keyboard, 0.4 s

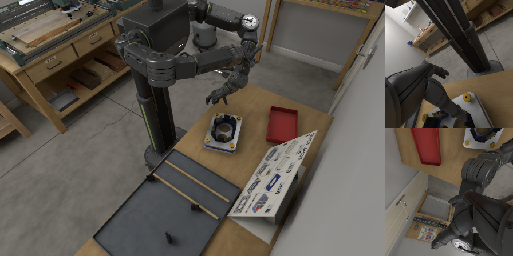R 257 600 896, 79 -11 60, -8 96 28, 81, tips 13 -11 103, 20 89 104, 5 89 105, -8 33 56, -18 33 50. L 88 891 893, -1 100 0, 99 1 -13, 81, tips 13 11 103, 20 -89 104, 5 -90 105, -8 -33 56, -18 -33 50. Base. Camera 1873, -4 78 63, 100 5 0

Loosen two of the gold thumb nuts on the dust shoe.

R> a21 f86 s77 i61 e44 j32
